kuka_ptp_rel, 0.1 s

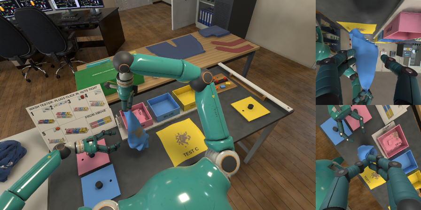R joints 164 45 -79 78 127 -101 105, 429 27 354, 13 14 -98, 87 -49 5, 0, tips 0 -7 144, 12 6 145, -12 7 146. L joints 123 103 -95 121 -4 45 2, 434 132 171, 1 -95 -31, 100 2 0, 58, tips 0 38 145, 12 -37 146, -12 -37 146. Torso joints 336. Base. Camera -85 67 850, 66 -24 -71, -42 -90 -9

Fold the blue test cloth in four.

R: PTP_REL {A1 0.05, A2 -0.01, A3 -0.44, A4 -0.47, A5 0.24, A6 0.09, A7 2.59}
L: PTP_REL {A1 -0.17, A2 -0.04, A3 -0.04, A4 0.02, A5 0.05, A6 -0.08, A7 -0.23}
L: GRIP(59.4)
